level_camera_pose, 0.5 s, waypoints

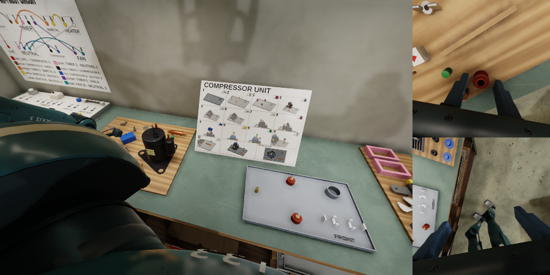R 471 271 -41, 0 100 0, 26 0 -97, 110. L -368 515 402, 0 100 1, 54 0 -84, 44. Base. Head 41 41. Camera 552, 0 66 75, 100 0 0
R618568240500600500526500403110 L408629350500600501554500416044 B500500500 E500500

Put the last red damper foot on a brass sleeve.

L408632351500600501554500416044
